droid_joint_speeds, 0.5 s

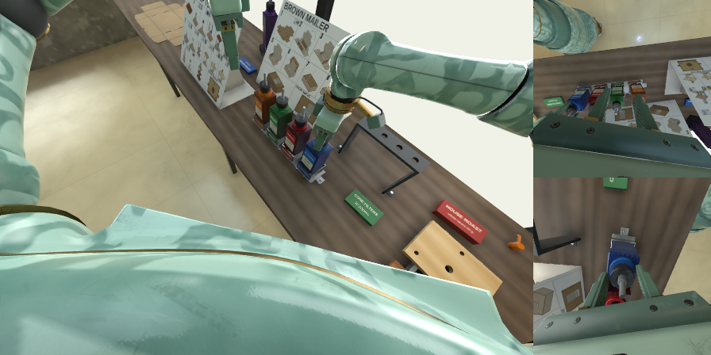R joints 91 23 -92 99 117 -104 38, 454 -67 173, 0 0 -100, -94 33 0, 48. L joints 104 36 -81 93 143 -129 44, 499 179 333, 0 0 -100, 87 49 0, 40. Torso joints 352. Base. Camera 121 14 566, 42 10 -90, 22 -97 0

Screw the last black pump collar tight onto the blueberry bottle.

[0.01, 0.00, 0.00, 0.00, 0.00, 0.00, 0.02, 0.69, 0.00, 0.00, 0.00, 0.00, 0.00, 0.00, 0.00, 0.64, 0.000, 0.000, 0.000, 0.000]
